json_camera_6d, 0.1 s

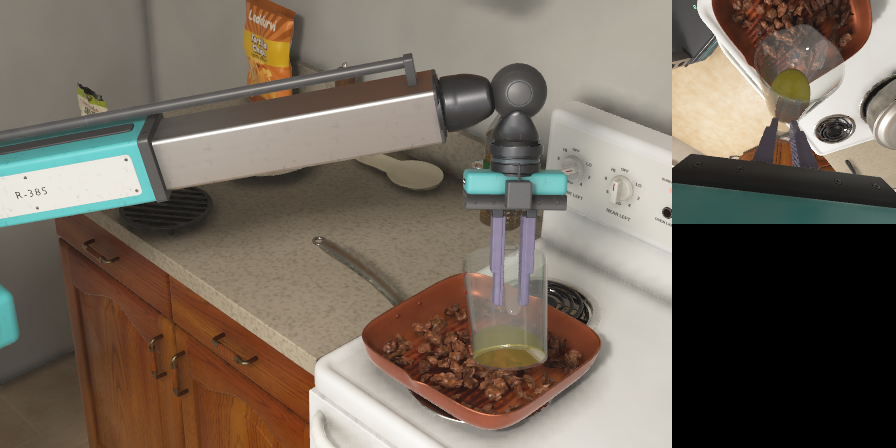R 231 94 1458, -1 98 18, 100 1 -1, 22. Camera 1060, 0 -86 -51
{"arm": {"position": [0.231, 0.094, 1.458], "rotation": [0.010, -0.177, 0.984, 1.000, 0.011, -0.008], "gripper": 0.022}}

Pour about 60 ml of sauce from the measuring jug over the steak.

{"arm": {"position": [0.231, 0.093, 1.458], "rotation": [0.010, -0.179, 0.984, 1.000, 0.010, -0.008], "gripper": 0.000}}
